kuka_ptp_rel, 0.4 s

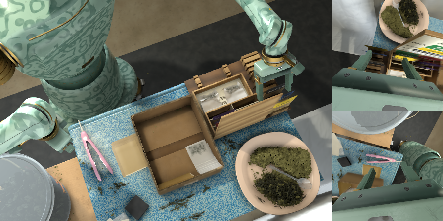R joints 120 64 -78 135 -114 129 -67, 394 -252 214, -6 0 -100, -100 -8 6, 72. L joints 95 45 -62 76 101 -89 29, 729 302 149, 44 -21 -87, -41 -91 1, 85. Torso joints 139. Base. Camera 795 -219 1147, -25 23 -94, 72 69 -2

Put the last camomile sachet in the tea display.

L: PTP_REL {A1 0.51, A2 -4.24, A3 1.97, A4 -12.03, A5 -1.33, A6 2.87, A7 -9.63}
SET_base({forward -0.1, left 0.1, turn_left -0.04})
